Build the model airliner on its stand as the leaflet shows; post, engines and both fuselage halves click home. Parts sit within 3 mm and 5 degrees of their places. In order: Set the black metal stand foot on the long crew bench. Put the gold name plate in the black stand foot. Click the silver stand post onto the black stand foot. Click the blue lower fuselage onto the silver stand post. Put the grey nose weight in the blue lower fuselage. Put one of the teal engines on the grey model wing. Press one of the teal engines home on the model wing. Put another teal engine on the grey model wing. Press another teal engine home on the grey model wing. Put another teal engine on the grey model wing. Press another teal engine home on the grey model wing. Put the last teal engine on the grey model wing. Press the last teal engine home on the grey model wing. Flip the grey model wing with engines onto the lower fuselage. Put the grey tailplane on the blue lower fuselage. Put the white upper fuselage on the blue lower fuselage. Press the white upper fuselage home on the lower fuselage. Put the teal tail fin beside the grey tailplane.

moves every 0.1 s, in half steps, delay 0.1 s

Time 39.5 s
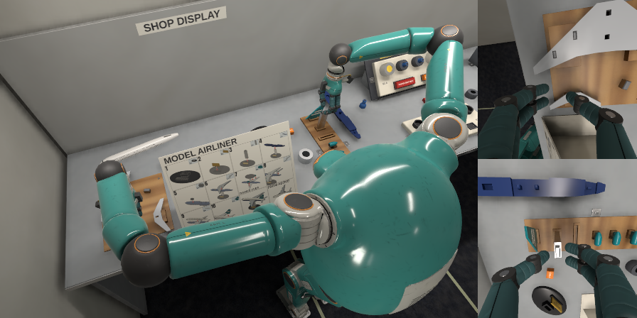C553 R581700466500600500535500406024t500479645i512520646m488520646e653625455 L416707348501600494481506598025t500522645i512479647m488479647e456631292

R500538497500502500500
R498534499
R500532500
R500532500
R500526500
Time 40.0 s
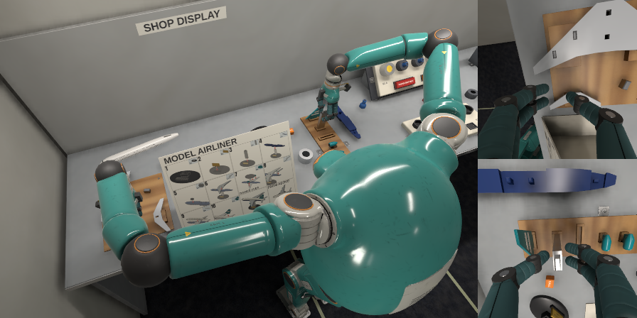C553 R581709466500600500534500406024t500479645i512520646m488520646e651629456 L416707348501600494481506598025t500522645i512479647m488479647e456631292

R500516500
R500508500
R500504500
hold
Rt500503500i500496500m500496500
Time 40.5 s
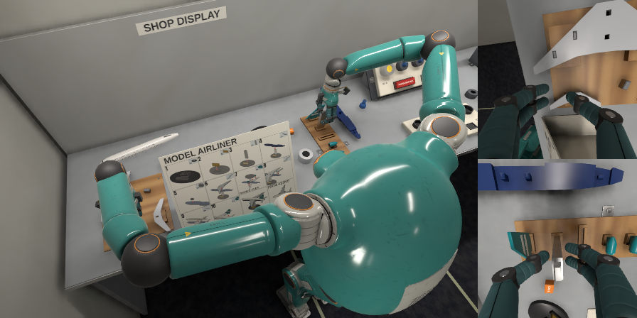C553 R581713466500600500534500406024t500479645i512520646m488520646e651631457 L416707348501600494481506598025t500522645i512479647m488479647e456631292

Rt500504500i500495500
Rm500496500
Rt500504500i500495500m500495500
Rt500504500i500495500
Ri500495500m500495500
Rt500504501i500495500m500495500
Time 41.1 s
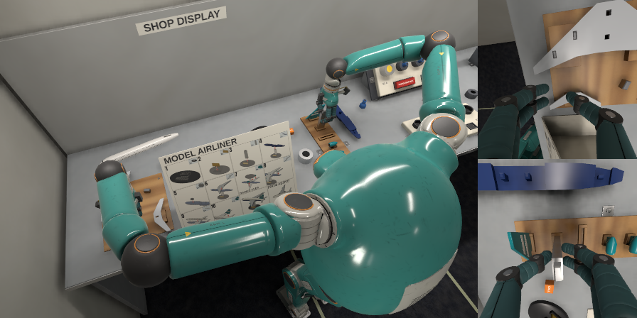C553 R581713466500600500534500406012t500484645i512513647m488514646e651631457 L416707348501600494481506598025t500522645i512479647m488479647e456631292

Rt500499500i500500499m500495500
Rt500506497i500495498m500495498
Rt500521489i500484492m500485492
Rt500533480i500474487m500477487
Rt500534478i500473485m500474485
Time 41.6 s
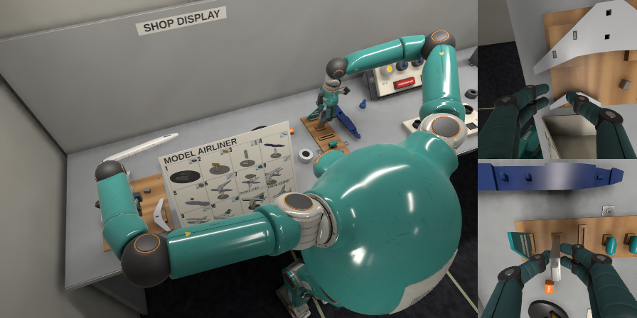C553 R581713466500600500534500406007t500486645i512511646m488510646e651631457 L416707348501600494481506598025t500522645i512479647m488479647e456631292

R500496500i500472485
R500484500
R500470500m500473485
R499468502
R500478500
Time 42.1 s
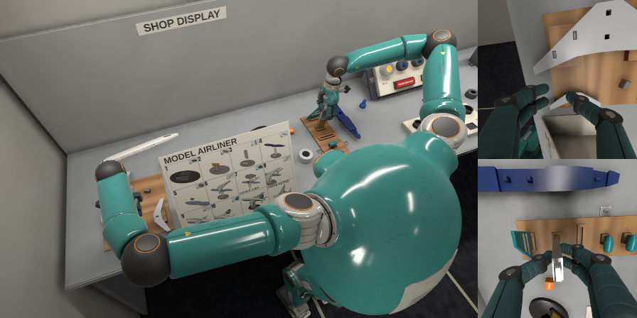C553 R581709466500600500534500406005t500488644i512510646m488510646e652630456 L416707348501600494481506598025t500522645i512479647m488479647e456631292

R500488500
hold
hold
hold
R481490498500496500500
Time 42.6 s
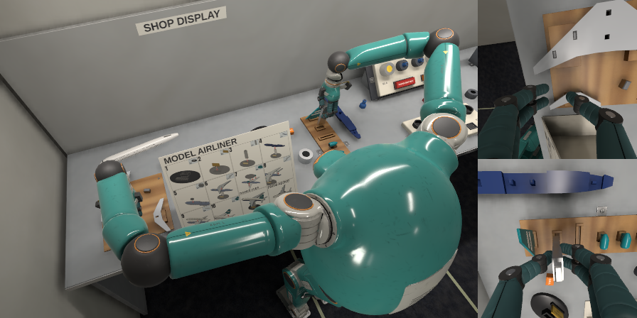C553 R581706466500600500534500406005t500488644i512510646m488510646e652629456 L416707348501600494481506598025t500522645i512479647m488479647e456631292

R460480496500492500500e465490505
R439472492500486500500e441484506
R423468490500482497500
R412468486500478497500
R404470482500474500500
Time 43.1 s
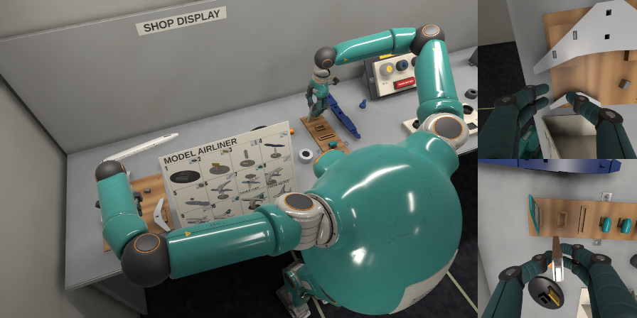C553 R566700464501600500544499410005t500488644i512510646m488510646e640626457 L416707348501600494481506598025t500522645i512479647m488479647e456631292

R401478480500472500500
R398488480500472500500
R398496480498472499500
R399504478498472499500
R401510477500474500500
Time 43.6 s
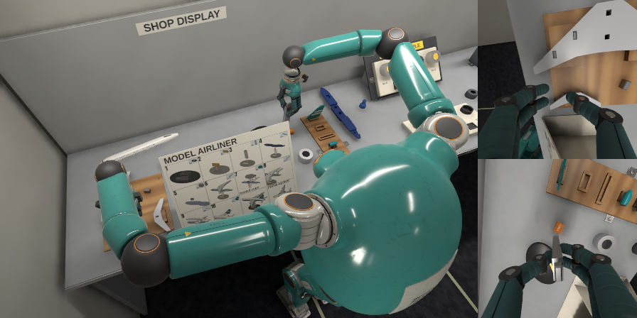C553 R539696458503600499566497425005t500488644i512510646m488510646e614627457 L416707348501600494481506598025t500522645i512479647m488479647e456631292

R402514478500476500500
R413516481500480500500
R424518483500482500500
R443520488500486500500
R461522492500490500500
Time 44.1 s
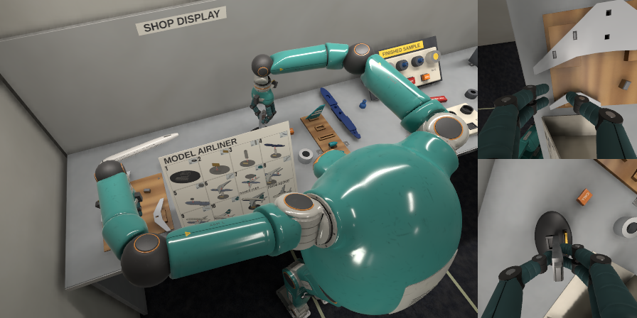C553 R516700453504600499580496440005t500488644i512510646m488510646e589634448 L416707348501600494481506598025t500522645i512479647m488479647e456631292

R480522497500494503500
R493520499
hold
R502504501
R500500500
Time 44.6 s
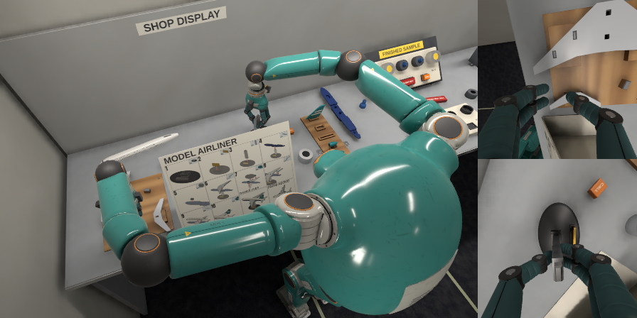C553 R512705452503600499582497443005t500488644i512510646m488510646e584638445 L416707348501600494481506598025t500522645i512479647m488479647e456631292

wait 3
R500502500
R501506498501500498500
R503510500
R503510500498498499500
R501510498
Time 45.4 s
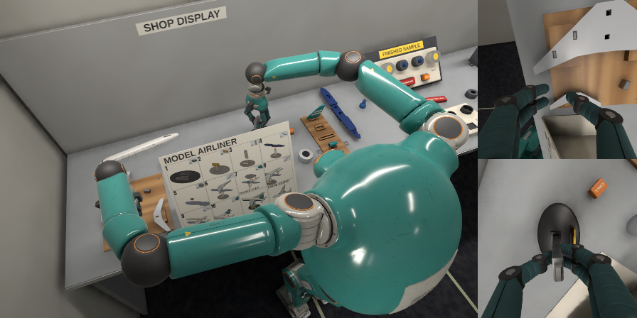C553 R512706452504600499582497442005t500488644i512510646m488510646e584639445 L416707348501600494481506598025t500522645i512479647m488479647e456631292

R501510498
R500512500
R500512500t500531480i500472484m500473484
R500512500
R500510500
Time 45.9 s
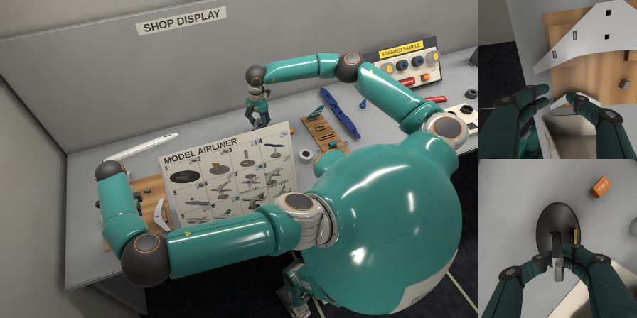C553 R512709452504600498582496443005t500488644i512510646m488510646e584641445 L416707348501600494481506598025t500522645i512479647m488479647e456631292

R500510500
R500508500
R500508500
R501510498
R500500500
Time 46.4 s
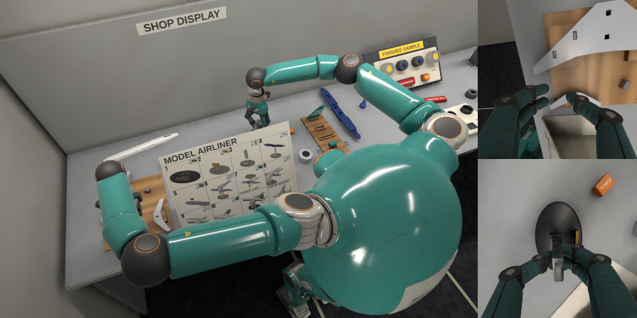C553 R512711452504600499582496443005t500488644i512510646m488510646e583642445 L416707348501600494481506598025t500522645i512479647m488479647e456631292

hold
hold
hold
hold
R500500500
hold
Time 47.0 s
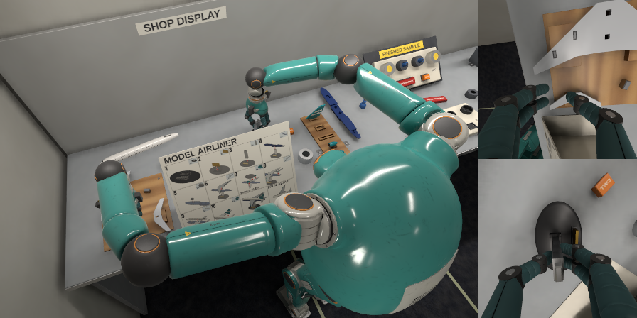C553 R512711452504600499582496443005t500488644i512510646m488510646e583642445 L416707348501600494481506598025t500522645i512479647m488479647e456631292

R500504500
R500510500
R500514500
R501518498
R501522498
R500526500 L499500502
R500530500t500532480i500472485m500473486
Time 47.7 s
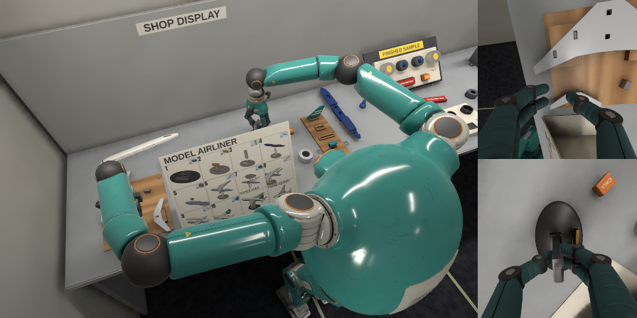C553 R512712452503600499582497443005t500488643i512510646m488510645e583642445 L416707348501600494481506598025t500522645i512479647m488479647e456631292

R503532500
R503536500
R501540498
R499500502500500500500 L497502503
R500500500
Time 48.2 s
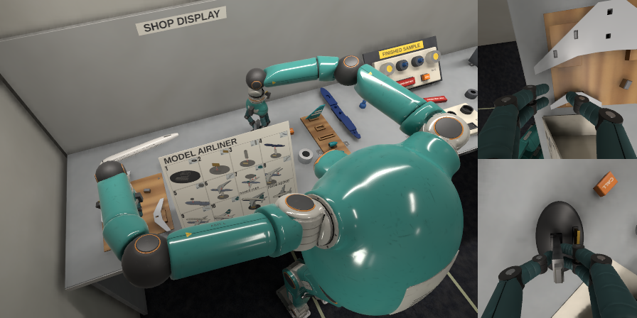C553 R512712453503600499582497443005t500489643i512511646m488511645e583643445 L416707347501600494481506598025t500522645i512479647m488479647e456631292

hold
R500504500500500500500
R500504500
hold
R499500502
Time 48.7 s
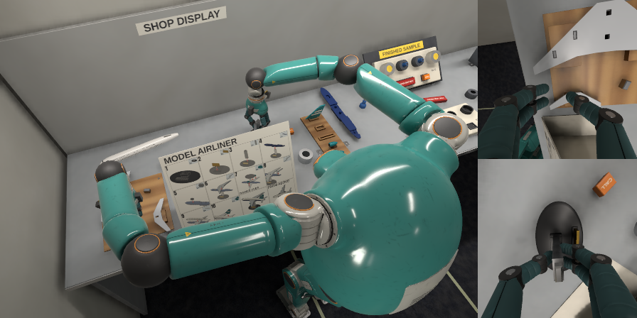C553 R512712453503600499582496443005t500488644i512511646m488511646e583642446 L416707348501600495481505598025t500522645i512479647m488479647e456631292

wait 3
Rt500526484i500477488m500477488
Rt500511495i500491496m500491496
Rt500499500i500501500m500501500
Rt500498500i500502500m500502500
R500502500t500497500i500502500m500502500
Rt500496500i500503500m500503500
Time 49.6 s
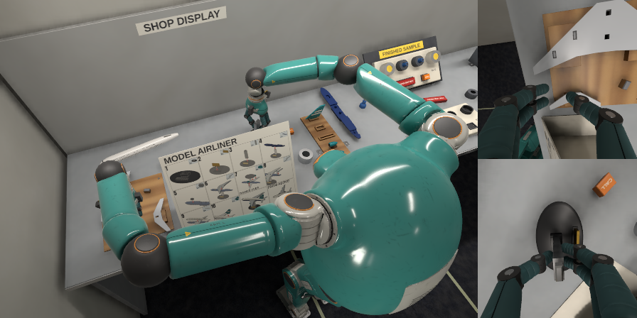C553 R512711453503600498582496443010t500486644i512514646m488514646e583642445 L416707348501600495481506598025t500522645i512479647m488479647e456631292

Rt500494501i500506500m500506500
Ri500506500m500506500
Ri500504500m500504500
Rt500498501
R500500500t500496501i500504500m500504500
R501484498t500487500i500512500m500512500
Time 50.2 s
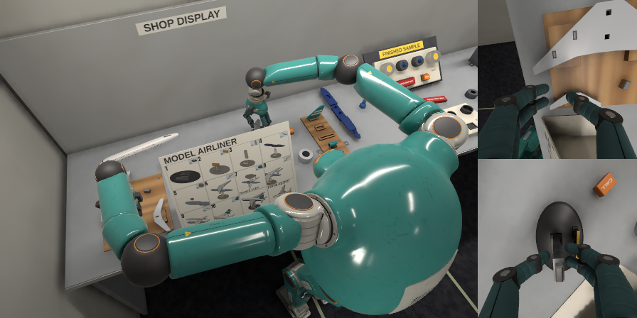C553 R512712453503600499582496443022t500480645i512520646m488520646e583642445 L416707348501600494481506598025t500522645i512479647m488479647e456631292

R503464497t500486500i500514500m500514500
R501448498501500498500
R504442501
R525450520500496500500
R552468544500490500500
